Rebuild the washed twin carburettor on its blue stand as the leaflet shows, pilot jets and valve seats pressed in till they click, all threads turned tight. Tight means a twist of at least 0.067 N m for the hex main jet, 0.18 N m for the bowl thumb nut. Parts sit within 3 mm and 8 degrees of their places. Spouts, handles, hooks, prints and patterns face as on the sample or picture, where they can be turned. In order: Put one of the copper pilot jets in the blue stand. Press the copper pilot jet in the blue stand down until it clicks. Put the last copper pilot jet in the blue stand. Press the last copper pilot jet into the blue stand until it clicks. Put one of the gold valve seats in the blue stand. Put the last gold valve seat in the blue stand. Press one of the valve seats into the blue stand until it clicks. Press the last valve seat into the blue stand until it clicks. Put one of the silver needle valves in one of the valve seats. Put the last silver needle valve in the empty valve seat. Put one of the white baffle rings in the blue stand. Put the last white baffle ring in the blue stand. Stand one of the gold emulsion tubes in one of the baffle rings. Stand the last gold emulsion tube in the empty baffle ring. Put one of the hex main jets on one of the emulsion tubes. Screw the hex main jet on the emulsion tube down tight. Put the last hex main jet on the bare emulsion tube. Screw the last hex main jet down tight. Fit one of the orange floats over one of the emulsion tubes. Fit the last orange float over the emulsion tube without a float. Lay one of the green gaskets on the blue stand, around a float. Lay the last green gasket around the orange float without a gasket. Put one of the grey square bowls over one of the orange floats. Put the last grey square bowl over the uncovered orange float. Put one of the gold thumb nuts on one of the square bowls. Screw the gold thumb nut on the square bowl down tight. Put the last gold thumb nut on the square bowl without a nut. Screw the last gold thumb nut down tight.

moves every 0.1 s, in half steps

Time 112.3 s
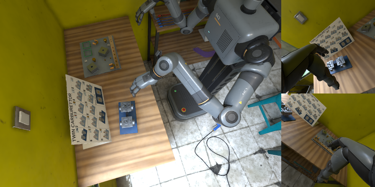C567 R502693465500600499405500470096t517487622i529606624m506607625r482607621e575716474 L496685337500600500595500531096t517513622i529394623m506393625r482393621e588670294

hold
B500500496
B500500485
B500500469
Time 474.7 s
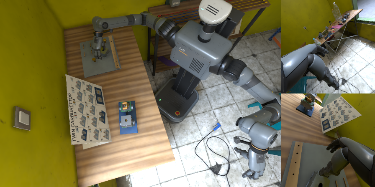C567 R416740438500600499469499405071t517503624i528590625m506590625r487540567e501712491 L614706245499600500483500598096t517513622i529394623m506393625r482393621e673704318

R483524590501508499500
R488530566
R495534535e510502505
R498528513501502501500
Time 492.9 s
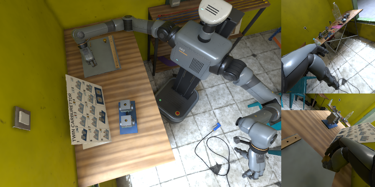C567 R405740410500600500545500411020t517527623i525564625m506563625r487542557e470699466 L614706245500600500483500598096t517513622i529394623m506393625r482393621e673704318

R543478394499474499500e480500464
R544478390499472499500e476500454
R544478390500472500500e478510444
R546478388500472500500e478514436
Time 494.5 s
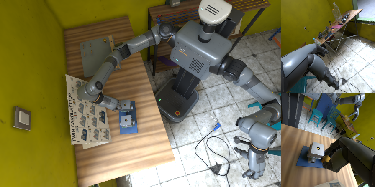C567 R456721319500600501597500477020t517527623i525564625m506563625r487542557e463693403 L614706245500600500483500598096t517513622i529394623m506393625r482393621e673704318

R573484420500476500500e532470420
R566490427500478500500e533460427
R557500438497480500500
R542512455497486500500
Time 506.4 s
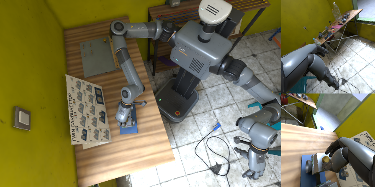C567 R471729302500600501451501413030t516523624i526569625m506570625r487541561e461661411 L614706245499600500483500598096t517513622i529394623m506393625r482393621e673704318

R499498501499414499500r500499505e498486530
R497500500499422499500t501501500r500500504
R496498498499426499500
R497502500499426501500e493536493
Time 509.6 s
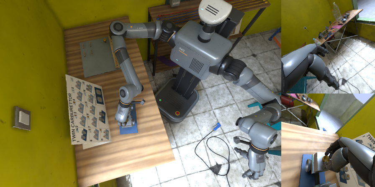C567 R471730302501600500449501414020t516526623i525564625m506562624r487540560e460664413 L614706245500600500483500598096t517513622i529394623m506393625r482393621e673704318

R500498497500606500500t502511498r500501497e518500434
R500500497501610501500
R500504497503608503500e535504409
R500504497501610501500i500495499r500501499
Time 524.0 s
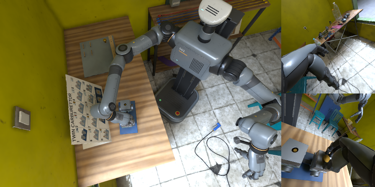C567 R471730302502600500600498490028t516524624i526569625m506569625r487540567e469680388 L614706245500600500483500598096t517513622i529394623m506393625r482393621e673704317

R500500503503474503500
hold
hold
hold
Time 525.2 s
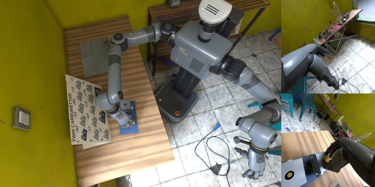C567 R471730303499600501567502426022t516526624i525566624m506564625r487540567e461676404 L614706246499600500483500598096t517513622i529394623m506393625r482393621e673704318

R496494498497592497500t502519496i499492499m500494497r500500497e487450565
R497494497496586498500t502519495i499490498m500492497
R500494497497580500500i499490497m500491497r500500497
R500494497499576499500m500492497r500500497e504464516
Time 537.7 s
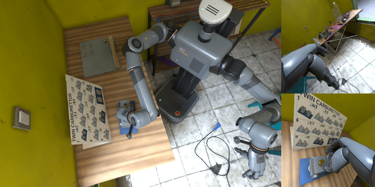C567 R470719301499600502415498553035t517521624i526572625m506573625r487540567e483655376 L614706245499600500483500598096t517513622i529394623m506393625r482393621e673704318

hold
hold
hold
R498500510499488499500t500499500i500501500m500501500
R497500517499474499500
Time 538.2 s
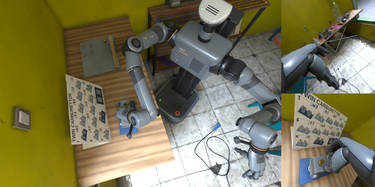C567 R470720301499600502415498552035t517521624i526572625m506573625r487540567e482655378 L614706245499600500483500598096t517513622i529394623m506393625r482393621e673704318

R493498528500462500500 L499498501
R493500537500452500500
R493500537499446501500e460476574
R493500537499444501500e464478578
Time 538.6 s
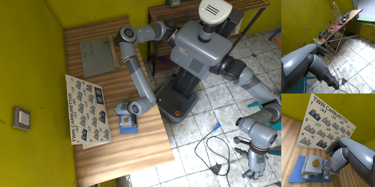C567 R468720309499600501402498518036t517520624i526573625m506574625r487540567e473650391 L614706245499600500483500598096t517513622i529394623m506393625r482393621e673704317

R495500538500444500500e465486580
R495500538500446500500e469492581
R493500537499446499500 L501500501
R493500537499446499500
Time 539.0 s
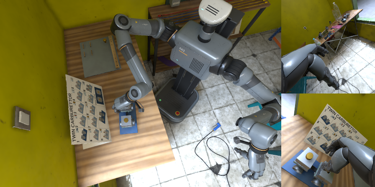C567 R467720317499600500403499475037t517520624i526573625m506574625r487540567e466648409 L614706245499600500483500598096t517513622i529394623m506393625r482393621e673704317

R495500538500446500500
R495500538500446500500
R493500537500446500500
R492500538500446500500e499506583
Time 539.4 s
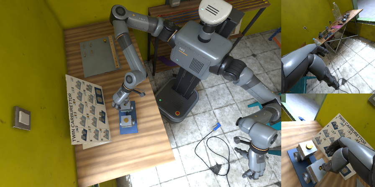C567 R466719325499600500421499438037t517520624i526573625m506574625r487540567e463650428 L614706245499600500483500598096t517513622i529394623m506393625r482393621e673704318

R492500538499446499500e506504582
R492500538499446499500 L497500500
R493502539501446499500
R492500538501446499500
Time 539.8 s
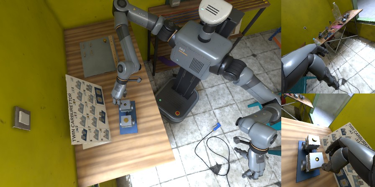C567 R464720333500600499453500412037t517520624i526573625m506574625r487540567e465652445 L614706245499600500483500598096t517513622i529394623m506393625r482393621e673704317

R493498537500446500500
R493498537499446501500
R493498528499456501500
R494500520500468500500
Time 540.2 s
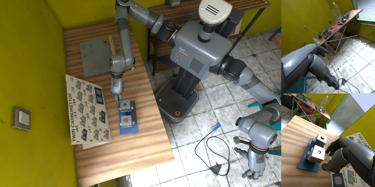C567 R463719341501600499489499401037t517520624i526573625m506574625r487540567e468653455 L614706245499600500483500598096t517513622i529394623m506393625r482393621e673704317

R498500510503482500500 L503500500
R501500501
R501500499500500500500
hold
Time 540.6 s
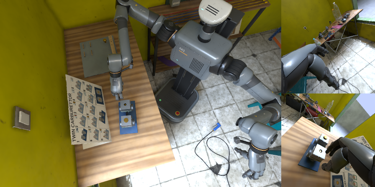C567 R463719342501600500497500400037t517520624i526573625m506574625r487540567e468653455 L614706245500600500483500598096t517513622i529394623m506393625r482393621e673704318

R499500501 L497500500
R499500501
hold
hold
hold
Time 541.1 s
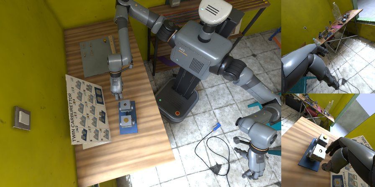C567 R463720342501600499497499400037t517520624i526573625m506574625r487540567e468654455 L614706245500600500483500598096t517513622i529394623m506393625r482393621e673704317

hold
R499500501e496516504
Re494524505
R499502501501500501500e494524505
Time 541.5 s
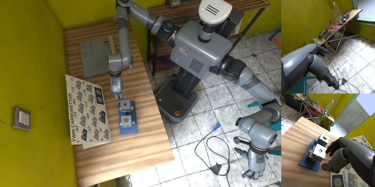C567 R463720342501600499497499400037t517520624i526573625m506574625r487540567e468656456 L614706245500600500483500598096t517513622i529394623m506393625r482393621e673704317

Re494522503
R501500501e494522503
Re494524503
Re494524503
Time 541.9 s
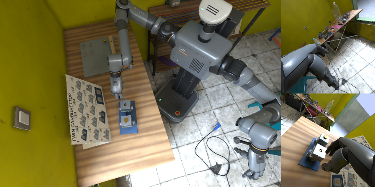C567 R463719342501600499497499400037t517520624i526573625m506574625r487540567e466661457 L614706245499600500483500598096t517513622i529394623m506393625r482393621e673704317

Re496522504
Re494528500
Re494530500
R500502500501500501500e493534498
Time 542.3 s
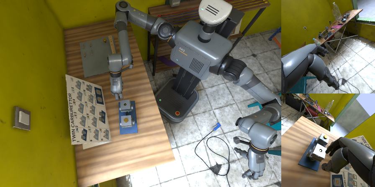C567 R463719342501600499497499400037t517520624i526573625m506574625r487540567e465667457 L614706245499600500483500598096t517513622i529394623m506393625r482393621e673704317

Re493538498
Re493546498
R501500499e493552496
R503502500501498499500e493558493
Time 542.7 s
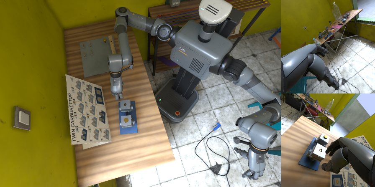C567 R463720342501600499496499400037t517520624i526573625m506574625r487540567e464677457 L614706245500600500483500598096t517513622i529394623m506393625r482393621e673703317

R503502500e496566490 Le499502499
R501500499e498574489
R501500499e501580480
Re503574480
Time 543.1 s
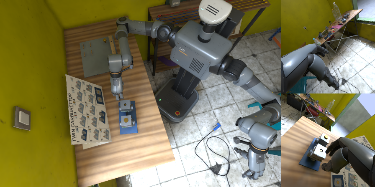C567 R463719342501600499497499400037t517520624i526573625m506574625r487540567e463693454 L614706245499600500483500598096t517513622i529394623m506393625r482393621e673704317

hold
hold
hold
hold
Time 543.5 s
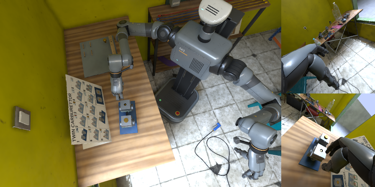C567 R463719342501600500497500400037t517520624i526573625m506574625r487540567e464697453 L614706245499600500483500598096t517513622i529394623m506393625r482393621e673704317

R488502511
R472506523
R449510545500498500500
R429514564e522496553
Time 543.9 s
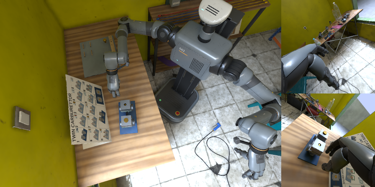C567 R454721349501600500498500400037t517520624i526573625m506574625r487540567e465696458 L614706245499600500483500598096t517513622i529394623m506393625r482393621e673704317

R416516577500498500500
R413518582500496500500
R418518585
R424518591501498501500
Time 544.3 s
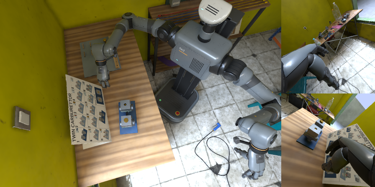C567 R436725367501600499499499400037t517520624i526573625m506574625r487540567e471696469 L614706245499600500483500598096t517513622i529394623m506393625r482393621e673704317

R432518597503496500500 L503500500
R445518602
R456520608501496501500
R465520615 L499500501
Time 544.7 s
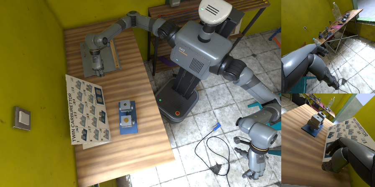C567 R425729387501600499502499400037t517520624i526573625m506574625r487540567e478700477 L614706245499600500483500598096t517513622i529394623m506393625r482393621e673704318

R474520618501496499500
R482520618501496499500
R488520618
R491520619503496500500
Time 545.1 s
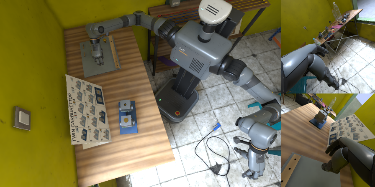C567 R420734418500600499504499400037t517520624i526573625m506574625r487540567e488705485 L614706245499600500483500598096t517513622i529394623m506393625r482393621e673704317

R488520618
R488520618501496499500e528502521
R487520617
R489518617501498499500
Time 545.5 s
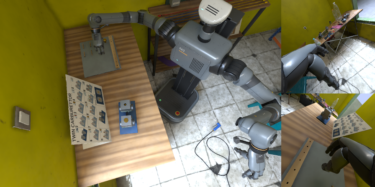C567 R418738444501600498506498400037t517520624i526573625m506574625r487540567e495707489 L614706245499600500483500598096t517513622i529394623m506393625r482393621e673704317

R488520618503496500500
R488520616
R490520609503498500500 L501500499
R490522600501498499500
